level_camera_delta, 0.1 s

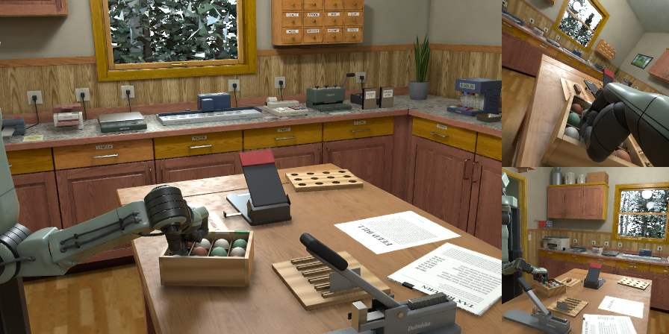R -166 499 1064, -3 94 34, 22 -32 92, 0, tips 27 53 97, 23 58 149, 8 52 90, -13 48 80. Base. Camera 574, -1 27 96, 100 2 0

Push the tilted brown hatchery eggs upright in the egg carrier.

R499506498500500500500t501500501i499500500m500500500r500500501 B500500500
